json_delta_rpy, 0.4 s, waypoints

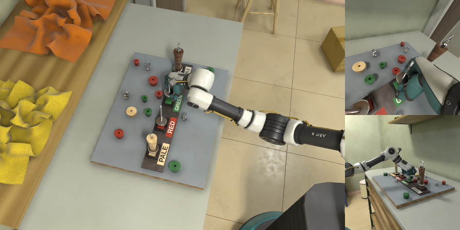R 629 -516 86, 34 16 -93, 42 -91 0, 20, tips 17 22 107, 17 70 108, 6 44 67, -10 42 60, -22 40 54. Base. Camera 563 229 1162, 3 -51 -86, -100 -7 0

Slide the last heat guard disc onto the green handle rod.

{"arm": {"position": {"x": -0.1, "y": -0.4, "z": -27.5}, "rotation": {"roll": 0.0, "pitch": 0.1, "yaw": 0.0}, "grip": 0.28, "thumb": {"thumb_x": -0.6, "thumb_y": -4.7, "thumb_z": 0.2}, "index": {"index_x": -0.1, "index_y": 4.5, "index_z": 0.4}, "middle": {"middle_x": 0.0, "middle_y": -0.1, "middle_z": -0.3}, "ring": {"ring_x": 0.0, "ring_y": 0.0, "ring_z": -0.6}, "little": {"little_x": 0.4, "little_y": 0.0, "little_z": 0.0}}, "base": {"forward": -0.1, "left": 0.0, "turn_left": 0.0}}
